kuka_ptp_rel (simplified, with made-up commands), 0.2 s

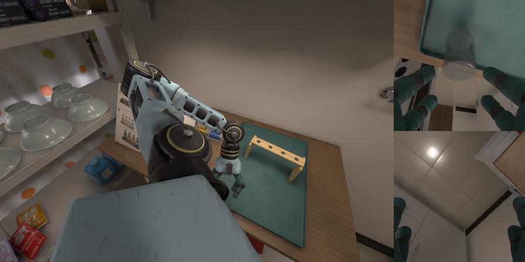R joints 123 31 -108 71 -63 99 128, 536 -189 354, 0 0 -100, 0 100 0, 112, tips 19 -66 131, 19 66 131, -19 66 131, -19 -66 131. L joints 71 111 -102 139 -77 63 -1, 216 285 76, -16 -45 -88, 95 -32 0, 50, tips 18 33 131, 19 -34 131, -19 -33 131, -19 34 131. Torso joints 718. Base. Head 77 45. Camera 70 81 601, 15 69 -70, 98 -22 0

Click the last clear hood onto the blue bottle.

L: PTP_REL {A1 -1.02, A2 -1.37, A3 -1.19, A4 -1.05, A5 -1.05, A6 -1.93, A7 -0.22}
